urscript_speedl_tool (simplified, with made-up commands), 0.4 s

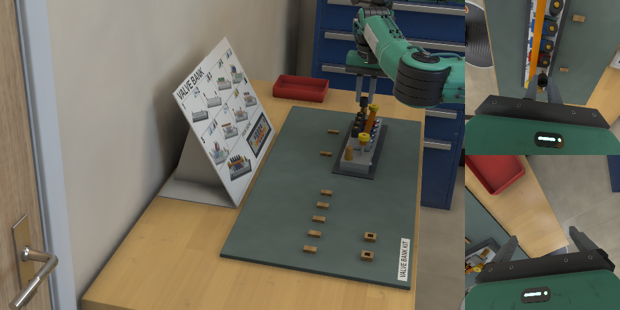R 451 686 2039, 0 100 0, 57 0 82, 110. L 368 708 1726, 0 100 0, -95 0 30, 20. Base. Camera 837, 1 46 89, 100 -2 0

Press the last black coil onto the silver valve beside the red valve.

right: speedl(in_tool([0.000, 0.000, 0.000, 0.00, 0.00, 0.00]), a=5)
right: rq_move(0)
left: speedl(in_tool([-0.001, -0.002, 0.031, 0.00, 0.00, 0.00]), a=5)
left: rq_move(254)
set_base([0.000, 0.000, 0.000])
